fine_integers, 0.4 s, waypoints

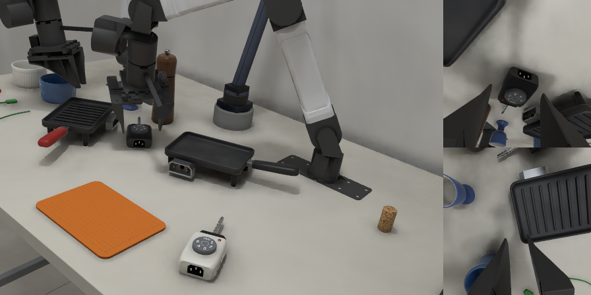R 283 -245 85, -11 17 -98, 84 55 0, 30. L 280 -30 48, -21 -25 -95, 85 -52 -5, 75. Camera 912 666 458, -72 -55 -42, -64 76 12
28311,-24530,8545,-14091,-26009,-1515,2971,27952,-3006,4775,26032,14753,-4689,7500

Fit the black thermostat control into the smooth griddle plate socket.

28296,-24524,8531,-14084,-26017,-1525,2971,26200,-1491,5558,20243,23489,-3961,7500
